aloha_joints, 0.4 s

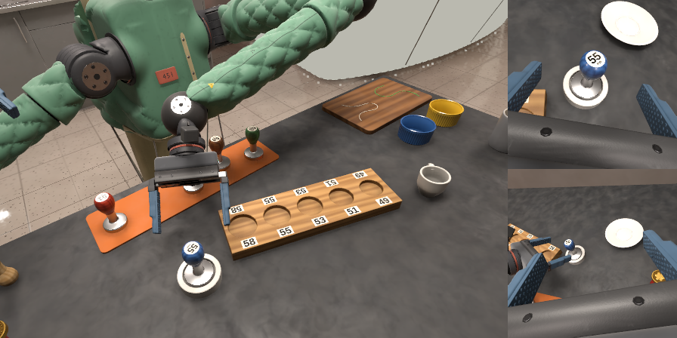R joints 2 69 50 133 -95 83 19, 525 -537 331, 87 21 -44, 23 -97 -1, 110. L joints 108 5 -102 109 44 -58 -92, 683 -345 109, 65 -52 -55, -62 -78 0, 110. Torso joints 490. Camera 1020 -499 528, -56 51 -65, 71 71 -5
[1.891, 0.083, -1.785, 1.895, 0.766, -1.007, -1.601, 1.00, 0.037, 1.211, 0.881, 2.316, -1.652, 1.441, 0.335, 1.00, 0.490]

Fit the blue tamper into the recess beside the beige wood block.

[1.837, 0.050, -1.819, 1.837, 0.704, -0.984, -1.593, 0.52, 0.037, 1.211, 0.880, 2.315, -1.652, 1.440, 0.335, 1.00, 0.490]
